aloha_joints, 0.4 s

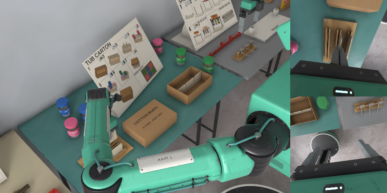R joints 142 67 -121 118 -66 97 -133, 448 -356 310, 0 0 -100, 0 -100 0, 110. L joints 94 61 -101 100 -89 83 -54, 580 380 96, -1 0 -100, -100 5 1, 2. Torso joints 578. Base. Camera -114 778 1028, 55 -48 -68, -70 -71 -7
[1.648, 1.072, -1.755, 1.745, -1.549, 1.455, -0.948, 0.02, 2.473, 1.177, -2.107, 2.065, -1.145, 1.696, -2.317, 1.00, 0.578, 0.000, 0.000, 0.000]

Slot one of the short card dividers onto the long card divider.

[1.709, 0.935, -1.743, 1.805, -1.498, 1.505, -1.039, 0.00, 2.473, 1.175, -2.106, 2.062, -1.143, 1.698, -2.318, 1.00, 0.577, 0.000, 0.000, 0.000]
